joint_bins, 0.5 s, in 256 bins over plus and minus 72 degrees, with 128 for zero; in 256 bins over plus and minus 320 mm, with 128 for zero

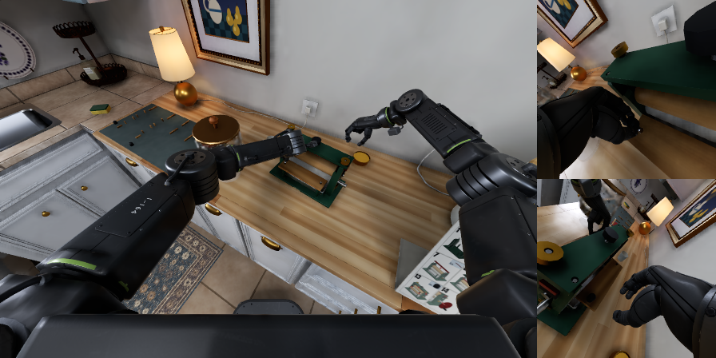R joints 75 43 -71 47 108 -64 -57, 659 -326 213, 2 2 -100, 62 79 3, 28, tips 12 19 105, 20 60 106, 6 60 106, -9 34 56, -18 33 50. L joints 73 -5 -93 52 37 -69 95, 650 -68 136, 9 -10 -99, -93 -37 -5, 10, tips 13 -27 105, 20 -51 106, 5 -49 105, -9 -36 47, -18 -35 43. Torso joints 912. Base. Head 0 52. Camera 131 -2 660, 61 0 -79, 0 -100 0

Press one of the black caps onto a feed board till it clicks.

128 128 128 128 128 128 128 88 128 128 128 128 128 128 128 128 128 128 128 128 128 128 128 126 125 128 121 128 130 125 0 128 128 128 128 128 128 128 128 128 128 128 128 128 128 128 128 128 128 128 128 128
